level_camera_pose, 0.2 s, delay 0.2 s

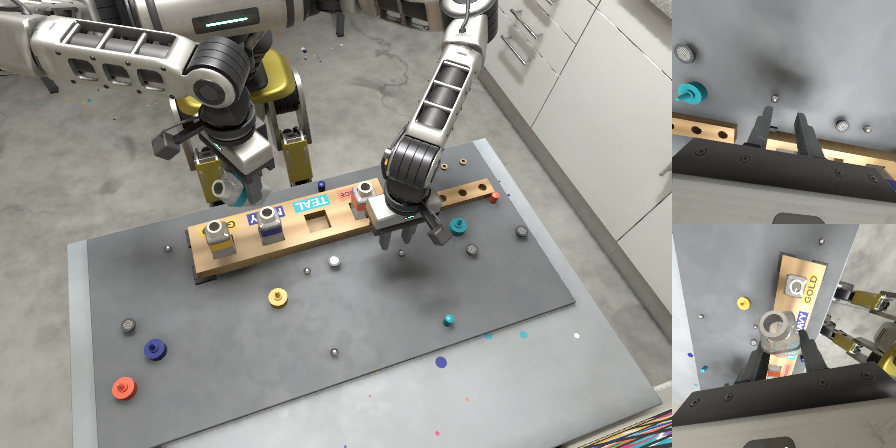R -129 555 409, -1 100 -1, -69 0 73, 40. L 118 698 401, 0 100 -1, -95 0 -32, 32. Base. Camera 763, 2 85 53, 100 -2 0
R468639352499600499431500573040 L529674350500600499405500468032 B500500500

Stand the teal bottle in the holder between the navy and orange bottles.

R487646364492593463403501525034 L533676350500600499405500468032
